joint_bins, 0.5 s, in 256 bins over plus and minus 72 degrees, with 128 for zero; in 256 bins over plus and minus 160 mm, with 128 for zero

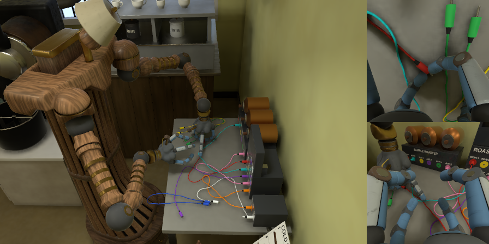R joints 45 69 -137 140 -44 -62 -130, 480 80 147, 69 71 -18, 42 -58 -70, 76, tips 0 -48 179, 48 0 179, 0 48 179, -48 0 179. L joints 70 77 -112 125 66 -80 68, 506 299 5, 0 -1 -100, -99 -14 0, 10, tips 0 14 163, 146 0 157, 0 -15 163, -146 0 157. Torso joints 352. Base. Camera 882 -1048 1328, -27 72 -64, 95 32 -5

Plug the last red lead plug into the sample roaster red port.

128 128 128 128 128 128 128 100 128 128 128 128 128 128 128 128 128 128 128 128 128 128 128 128 128 128 128 0 128 125 126 124 128 132 128 132 125 130 128 130 128 128 128 128
